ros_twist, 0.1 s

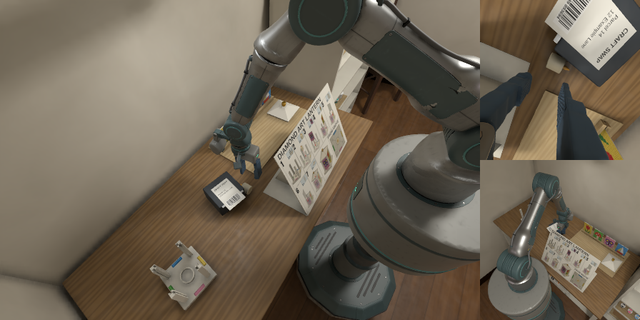R 533 191 93, 0 0 -100, 97 23 0, 49. Base. Camera 178 533 823, 44 -40 -80, -76 -65 -9

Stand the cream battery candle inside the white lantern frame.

twist: {linear: {x: -0.013, y: 0.025, z: -0.081}, angular: {x: 0.03, y: 0.00, z: -0.36}}
gripper: {position: 0.049}
cmd_vel: {linear: {x: 0.000, y: 0.000}, angular: {z: 0.00}}
